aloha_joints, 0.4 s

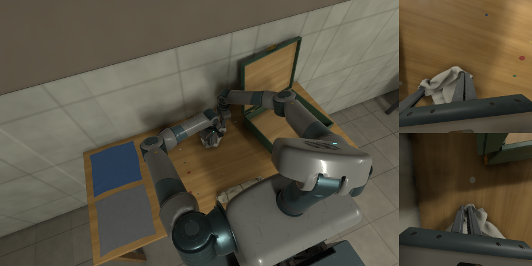R joints 70 18 -99 55 82 -67 -44, 724 -168 14, 0 0 -100, -99 11 0, 10. L joints 68 10 -95 81 70 -79 98, 592 -23 58, 0 0 -100, -41 91 0, 2. Torso joints 841. Base. Camera 5 231 1168, 51 -17 -84, -37 -93 -4
[1.194, 0.181, -1.654, 1.418, 1.220, -1.370, 1.713, 0.02, 1.225, 0.316, -1.724, 0.963, 1.430, -1.169, -0.761, 0.08, 0.841, 0.000, 0.000, 0.000]

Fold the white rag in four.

[1.195, 0.181, -1.654, 1.417, 1.221, -1.370, 1.713, 0.02, 1.222, 0.326, -1.726, 0.988, 1.422, -1.166, -0.743, 0.01, 0.841, 0.000, 0.000, 0.000]
